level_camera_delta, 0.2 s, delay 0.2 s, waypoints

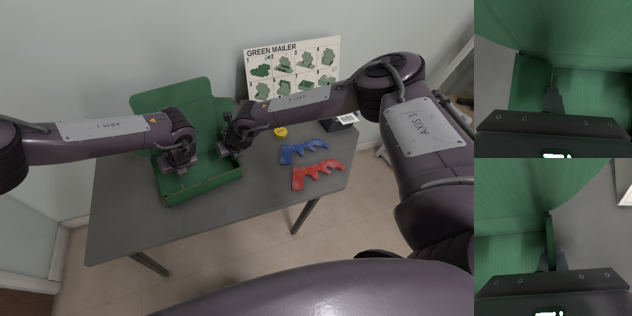R -35 620 503, -21 88 43, 90 0 43, 9. L -201 593 405, -27 91 32, 88 11 45, 0. Base. Head -17 53. Camera 650, 0 80 61, 100 0 0

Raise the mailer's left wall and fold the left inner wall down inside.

R504521498501501501491 L470522500513495515501 B500500500 E502500
